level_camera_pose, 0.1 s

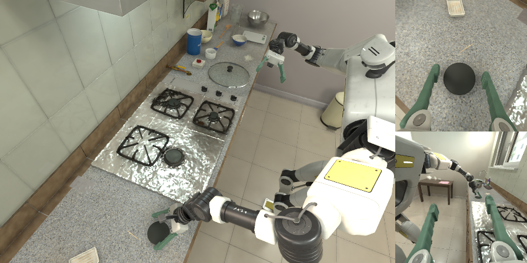R 416 654 950, -30 7 -95, -93 -24 28, 124. L -100 967 275, -62 78 -12, -19 0 98, 111. Camera 991, 5 76 64, 100 -7 0
R604663488470507405407476528124 L475742319438578488481500598111

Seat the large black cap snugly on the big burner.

L475745319438578488481500598111
